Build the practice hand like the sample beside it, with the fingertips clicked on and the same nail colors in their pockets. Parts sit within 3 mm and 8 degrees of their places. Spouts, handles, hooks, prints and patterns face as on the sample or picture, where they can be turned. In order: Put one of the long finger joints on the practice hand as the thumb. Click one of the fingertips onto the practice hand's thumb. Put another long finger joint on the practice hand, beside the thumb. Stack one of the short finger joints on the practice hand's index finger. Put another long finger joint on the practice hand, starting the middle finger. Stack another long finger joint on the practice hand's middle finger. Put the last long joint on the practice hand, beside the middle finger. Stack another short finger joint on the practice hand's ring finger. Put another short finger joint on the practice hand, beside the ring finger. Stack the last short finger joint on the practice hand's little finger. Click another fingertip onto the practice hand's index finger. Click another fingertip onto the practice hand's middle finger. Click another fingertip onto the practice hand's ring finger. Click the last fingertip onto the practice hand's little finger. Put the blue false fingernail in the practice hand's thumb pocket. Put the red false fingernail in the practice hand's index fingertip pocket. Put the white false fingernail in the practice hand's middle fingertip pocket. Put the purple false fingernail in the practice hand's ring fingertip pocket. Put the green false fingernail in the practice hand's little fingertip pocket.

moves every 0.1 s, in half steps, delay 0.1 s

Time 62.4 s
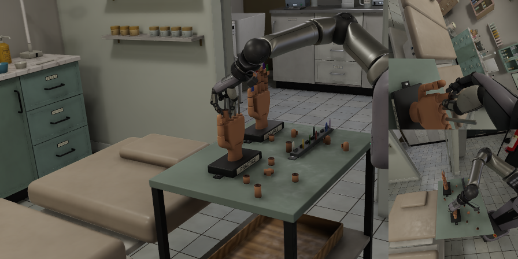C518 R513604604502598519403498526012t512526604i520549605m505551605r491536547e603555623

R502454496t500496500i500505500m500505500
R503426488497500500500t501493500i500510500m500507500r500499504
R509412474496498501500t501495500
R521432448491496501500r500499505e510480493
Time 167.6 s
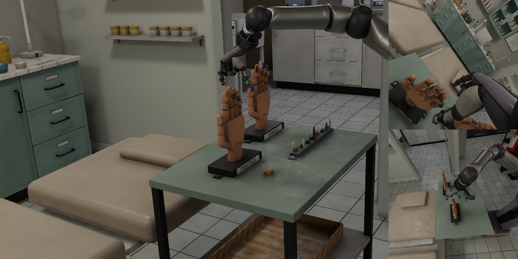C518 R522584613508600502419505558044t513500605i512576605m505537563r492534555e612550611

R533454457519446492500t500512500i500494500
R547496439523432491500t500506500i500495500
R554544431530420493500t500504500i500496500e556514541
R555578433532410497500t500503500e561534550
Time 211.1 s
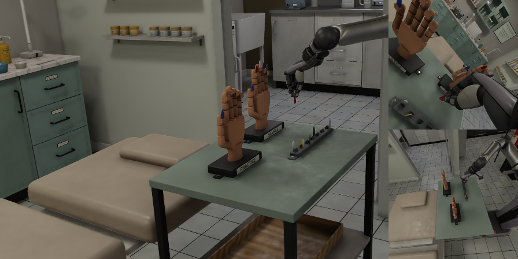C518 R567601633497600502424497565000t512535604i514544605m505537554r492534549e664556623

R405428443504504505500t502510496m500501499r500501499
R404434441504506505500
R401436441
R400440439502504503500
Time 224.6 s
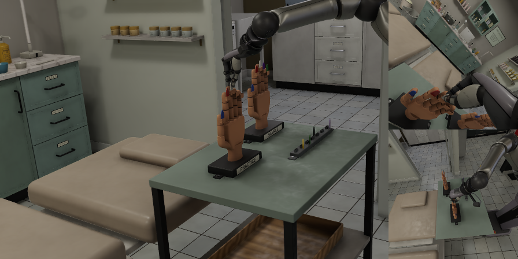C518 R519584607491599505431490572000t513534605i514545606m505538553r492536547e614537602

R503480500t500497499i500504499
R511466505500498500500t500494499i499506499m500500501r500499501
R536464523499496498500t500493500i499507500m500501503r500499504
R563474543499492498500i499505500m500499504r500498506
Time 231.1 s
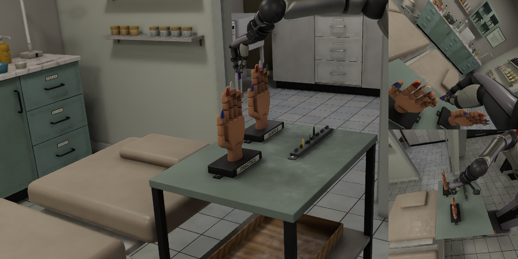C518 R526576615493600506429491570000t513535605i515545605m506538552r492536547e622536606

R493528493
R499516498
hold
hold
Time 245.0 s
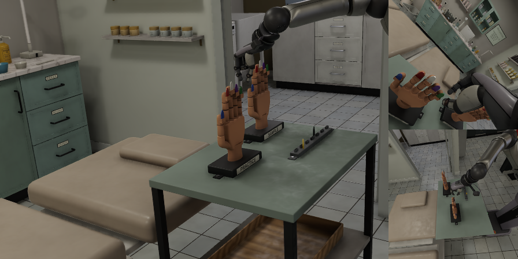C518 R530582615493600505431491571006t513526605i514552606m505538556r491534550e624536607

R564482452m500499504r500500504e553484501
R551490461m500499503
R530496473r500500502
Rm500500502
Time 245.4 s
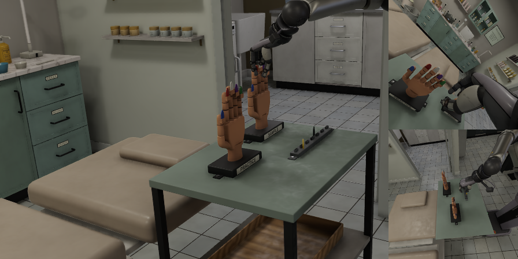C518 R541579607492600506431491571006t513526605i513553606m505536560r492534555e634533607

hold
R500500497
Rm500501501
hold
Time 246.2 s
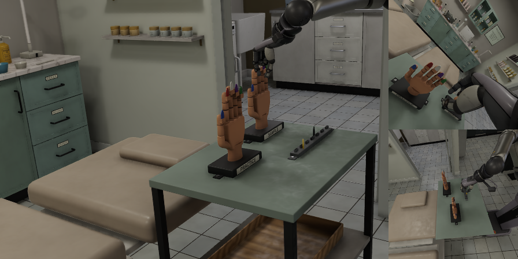C518 R542579606493600505431491571007t513526605i513553606m505537562r492534555e635532607

hold
hold
hold
hold
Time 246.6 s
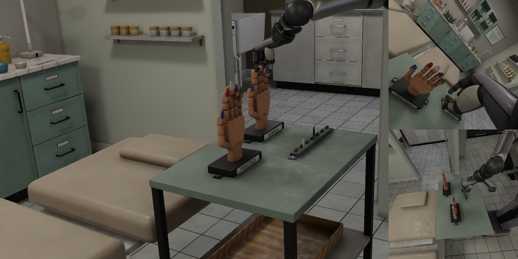C518 R542579606493600505431491571007t513526605i513553606m505537562r492534555e635532607

done
